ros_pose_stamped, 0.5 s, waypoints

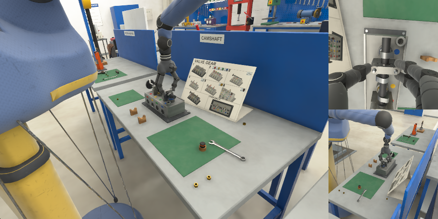R 597 -203 147, 0 2 -100, -87 49 1, 51, tips 0 -37 176, 15 35 178, -15 38 178. Camera -250 -681 539, 75 46 -47, 48 -87 -10
pose: {position: {x: 0.5973, y: -0.2031, z: 0.1473}, orientation: {x: -0.504, y: 0.864, z: 0.009, w: 0.004}}
gripper: {position: 0.0512}
thumb: {thumb_x: 0.0000, thumb_y: -0.0375, thumb_z: 0.1764}
index: {index_x: 0.0152, index_y: 0.0350, index_z: 0.1776}
middle: {middle_x: -0.0152, middle_y: 0.0376, middle_z: 0.1780}

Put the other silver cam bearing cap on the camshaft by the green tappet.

pose: {position: {x: 0.5971, y: -0.2035, z: 0.1456}, orientation: {x: -0.504, y: 0.864, z: 0.008, w: 0.004}}
gripper: {position: 0.0568}
thumb: {thumb_x: 0.0000, thumb_y: -0.0407, thumb_z: 0.1764}
index: {index_x: 0.0152, index_y: 0.0384, index_z: 0.1777}
middle: {middle_x: -0.0152, middle_y: 0.0408, middle_z: 0.1781}
